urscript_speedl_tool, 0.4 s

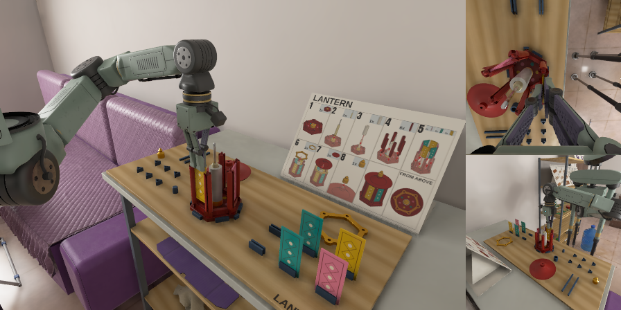R -82 310 611, -1 100 -3, -71 -3 -70, 2. Base. Camera 480, 0 43 90, 100 0 0

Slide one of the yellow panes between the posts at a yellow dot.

speedl(in_tool([0.001, 0.000, 0.003, 0.00, 0.00, 0.00]), a=5)
rq_move(255)
set_base([0.000, 0.000, 0.000])
